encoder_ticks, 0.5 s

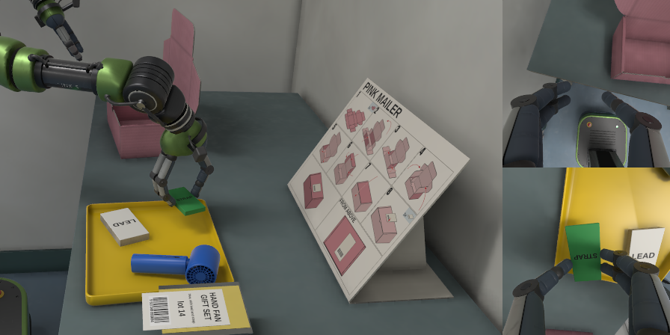R joints 30 15 76 30 -63 129, 561 -444 68, 0 0 -100, -97 -23 0, 39, tips 0 -29 145, 12 28 147, -12 28 147. L joints 17 -21 126 47 -90 68, 424 220 173, 50 0 -87, 0 -100 0, 45, tips 0 32 146, 12 -31 147, -12 -30 147. Torso joints 738. Base. Camera 312 -1374 584, 35 84 -43, 93 -35 9
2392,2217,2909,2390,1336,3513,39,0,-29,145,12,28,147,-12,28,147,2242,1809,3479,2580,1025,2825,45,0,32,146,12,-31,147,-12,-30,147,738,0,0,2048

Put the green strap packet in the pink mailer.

2299,2201,3058,2377,1197,3551,25,0,-21,144,12,22,146,-12,20,145,2243,1810,3478,2580,1025,2825,45,0,32,146,12,-31,147,-12,-30,147,738,0,0,2048
